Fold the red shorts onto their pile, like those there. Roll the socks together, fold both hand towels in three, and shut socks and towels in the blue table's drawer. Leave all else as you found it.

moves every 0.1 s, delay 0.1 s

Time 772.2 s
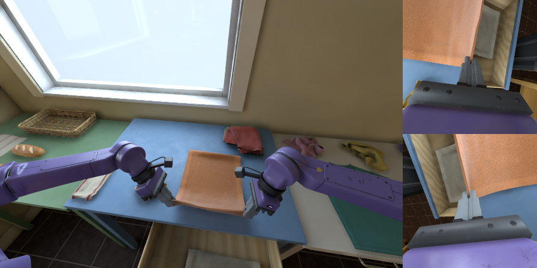C541 R532631295471594483514522597004e619575260 L471631303551582474487478403003e372573274 E509541

R499501490492500501500 L499500491493501504500
R499501489491500501500 L499501489492502505500
R499501488491500501500 L499501488492501506500
R499501487491500501500 L499501487492501506500
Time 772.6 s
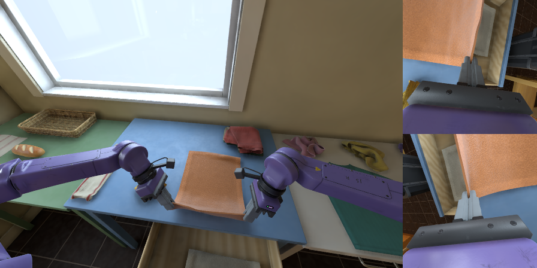C541 R532631291470592474513531594004e619576260 L471631300546582467487469406003e374572277 E509541

R499501486491500501500 L498501487492501505500
R498501486491499500500 L498500486492502505500
R498501486491499499500 L498500486491502504500
R498501485491498498500 L499501485491502504500
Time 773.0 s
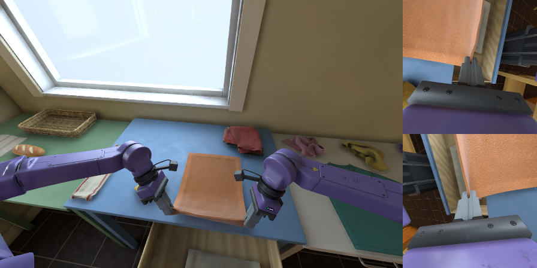C541 R531632287470589465513540591004e619577261 L470631295541582459487461409003e375571279 E509541

R499501486491499498500 L499501485491501504500
R499501487492499499500 L499501486492501504500
R499500489494499499500 L499500488494501503500
R499500491495499499500 L499500490495501503500
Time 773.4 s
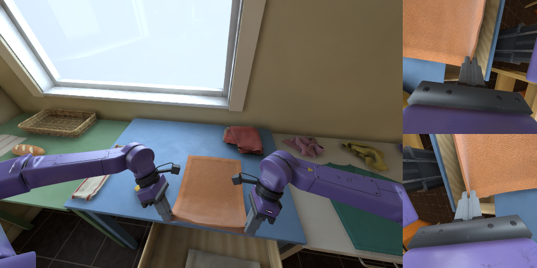C541 R531632282472586457512548587004e618577263 L470632291537579452488452413003e376571281 E509541

hold
hold
hold
hold
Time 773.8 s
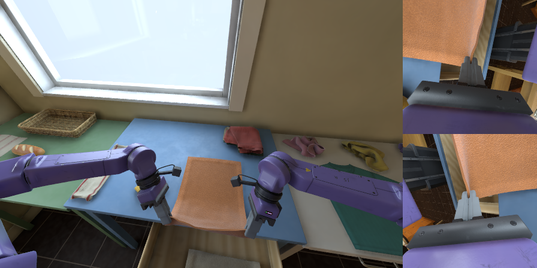C541 R531632281473585454512550586004e617577263 L470632290535579449488450414003e377571281 E509541

L500500500
R500500503 L500500503
R501500506501500500500 L501501506501500499500
R502501511503500500500 L501501511502500499500
R502501515504500500500 L502501515503500499500
R503501519504500500500 L502501519504500499500
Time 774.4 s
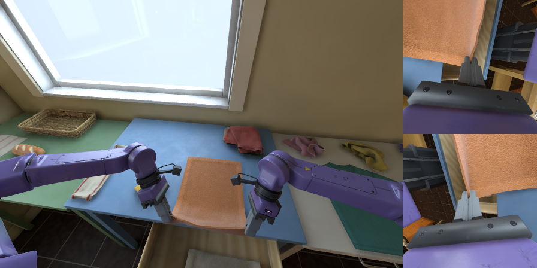C541 R531632283473585455512549586004e617577263 L470632291536579450488451414003e377571282 E509541

R503502521504500500500 L503502521504499499500
R503502523505501500500 L503503522505499499500
R503503523505501500500 L504503523505499498500
R503503522505501500500 L504503522505500499500
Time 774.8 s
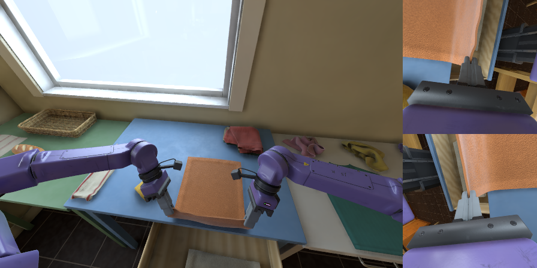C541 R532633290473587460513544589004e616576265 L471633298537581454488455411003e379570284 E509541

R504504521504500500500 L504503522
R504506521 L503505521
R504507521 L503507521501500501500
R503509520 L503509520
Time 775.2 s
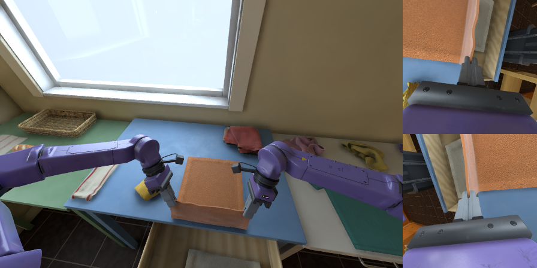C541 R533634297472589464513541590004e615576267 L472634305538582457487459410003e382569287 E509541

R503510520500500499500 L503510520501501502500
R503511519 L503511519
R503512519 L503512519501501502500
R503512518499499499500 L503512518500501502500
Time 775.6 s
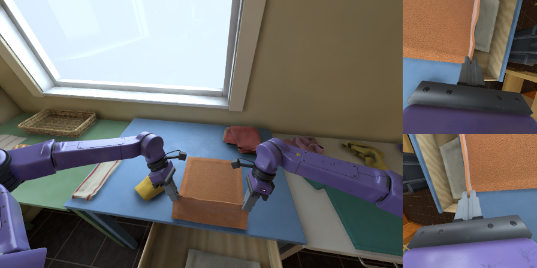C541 R534637303473589463513541590004e612577270 L473637312536583457487459410003e386569292 E509541

R502512518499499499500 L503513517499501503500
R502513517498499499500 L502513517
R502513517498499499500 L502513517498501503500
R502514516 L502514517498501503500
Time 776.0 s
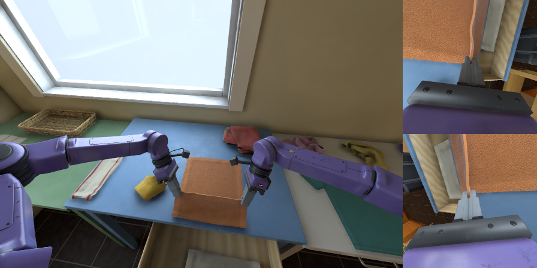C541 R535641309474589462512543590004e609578274 L474641317533584456488458410003e391570296 E509541

R502514516498500499500 L503514516498501503500
R502514516498500498500 L502514516499501503500
R503514517498500498500 L502514516499501503500
R502514517498499498500 L502513517499501503500
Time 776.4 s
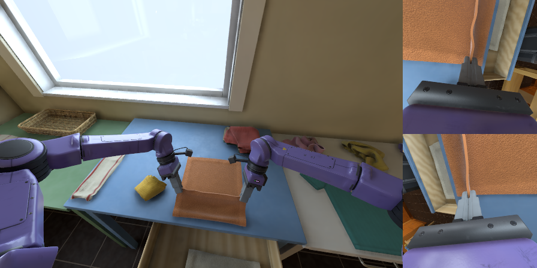C541 R535646314476588459513545589004e604579277 L474646322530584454488455411003e396571300 E509541

R502514517498499499500 L502513517498501502500
R502513517498499499500 L502513517498501502500
R502512517498499499500 L502513517498501502500
R502511516 L502512516498501502500
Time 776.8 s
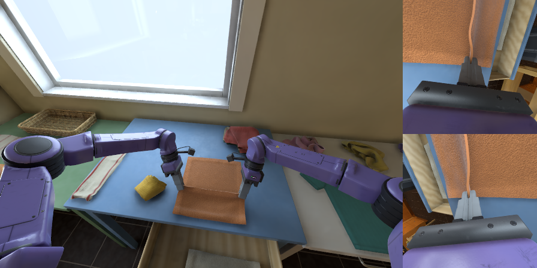C541 R536650320477587457512547588004e600581281 L475650328527583452488454412003e402573304 E509541

R502511515499499498500 L502511514499501502500
R502509512 L501509512499501502500
R501507509499499499500 L501507509
R500504506
